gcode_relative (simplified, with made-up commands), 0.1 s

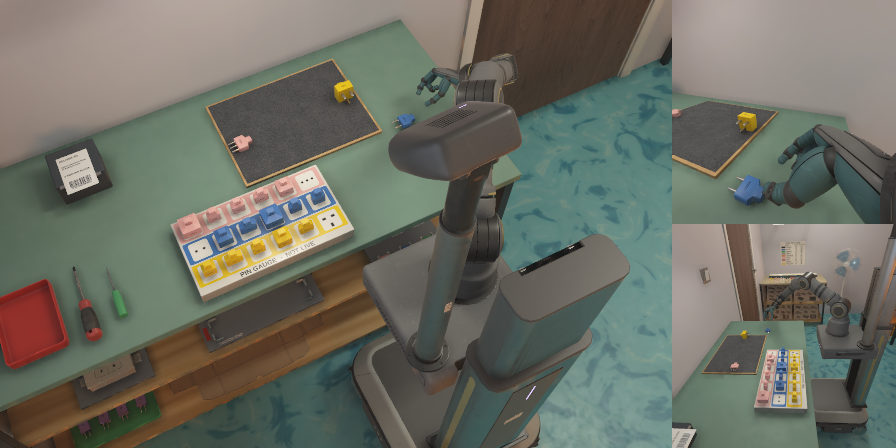R 533 -176 72, 0 70 -72, 100 0 0, 17, tips 13 19 104, 13 60 106, 5 36 62. Base. Camera -456 517 1415, 48 -21 -85, -44 -90 -3

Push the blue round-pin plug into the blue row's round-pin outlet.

G91 G1 X0.0 Y6.9 Z-8.8 A-0.1 B-0.3 C0.0 S16.4
